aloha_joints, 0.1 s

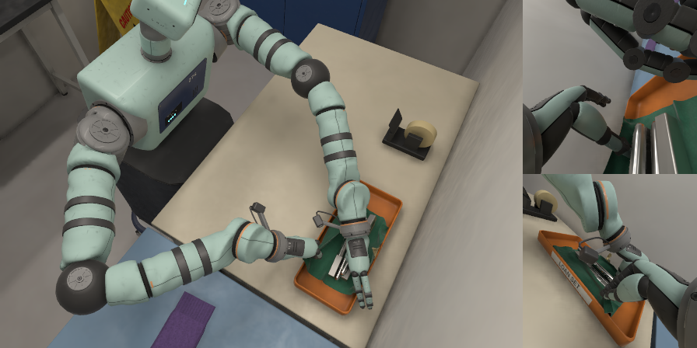R joints 80 74 -70 114 64 -40 73, 585 -143 58, 13 34 -93, 91 32 25, 0, tips 9 40 104, 15 39 104, 1 43 108. L joints 110 13 -111 45 50 1 58, 717 -159 49, 44 -29 -85, -44 75 -49, 81, tips 13 10 103, 18 -86 105, 4 -89 106. Torso joints 150. Base. Camera 654 -457 883, -28 44 -85, 85 52 -1
[1.925, 0.218, -1.934, 0.778, 0.870, 0.014, 1.014, 1.00, 0.013, 0.010, 0.103, 0.018, -0.086, 0.105, 0.004, -0.089, 0.106, 1.403, 1.292, -1.220, 1.989, 1.109, -0.699, 1.272, 0.00, 0.009, 0.040, 0.104, 0.015, 0.039, 0.104, 0.001, 0.043, 0.108, 0.150, 0.000, 0.000, 0.000]

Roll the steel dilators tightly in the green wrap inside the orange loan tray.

[1.923, 0.218, -1.930, 0.779, 0.869, 0.010, 1.013, 1.00, 0.014, 0.012, 0.102, 0.018, -0.089, 0.105, 0.004, -0.089, 0.106, 1.403, 1.292, -1.220, 1.989, 1.109, -0.699, 1.272, 0.00, 0.014, 0.053, 0.099, 0.016, 0.030, 0.100, 0.004, 0.034, 0.103, 0.150, 0.000, 0.000, 0.000]
